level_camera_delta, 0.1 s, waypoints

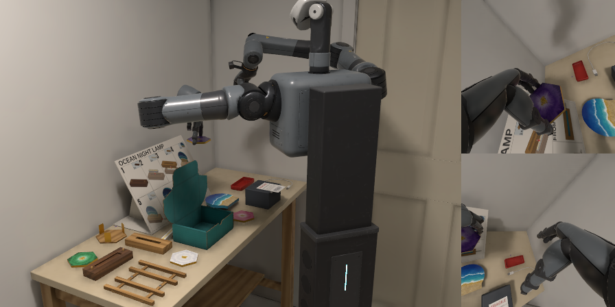R 37 330 1858, 0 100 0, -29 0 96, 96, tips 17 -13 122, 29 106 123, 6 107 125, -13 40 67. L -149 473 1798, -4 100 4, -6 4 -100, 82, tips 16 5 123, 28 -95 125, 6 -92 124, -14 -43 56. Base. Camera 762, -1 29 96, 100 2 0

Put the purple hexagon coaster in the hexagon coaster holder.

R500500500t500500500r500499501 L486498468499500499486t501481502i499509501m500506500r500500500 B500500500
